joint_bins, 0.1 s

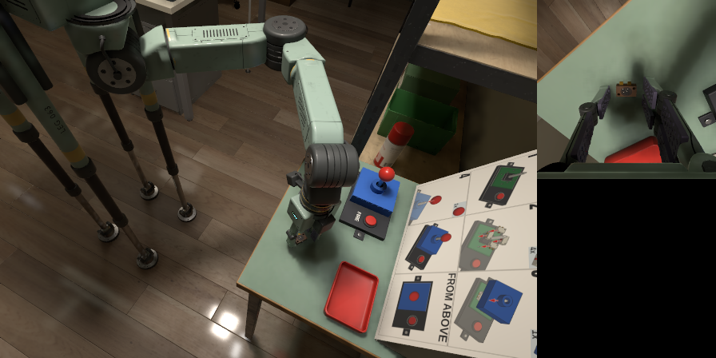R joints -47 93 89 103 87 90 156, 725 -43 27, 0 -1 -100, 53 85 -1, 44. Torso joints 591. Base. Camera 757 -349 617, -23 55 -80, 87 49 8

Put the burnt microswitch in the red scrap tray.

128 128 128 128 128 128 128 94 128 128 128 128
